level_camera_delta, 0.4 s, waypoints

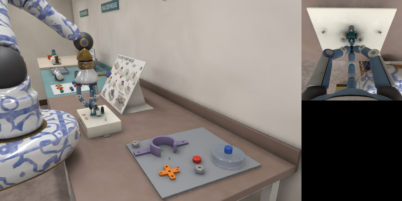R -261 306 899, 0 100 0, -4 0 -100, 8, tips 0 -13 147, 11 6 146, -10 5 147. Base. Camera 411, -1 31 95, 100 2 0

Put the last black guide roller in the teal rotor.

R500507499500500500492t500504498i496497498m504496497 B500500500
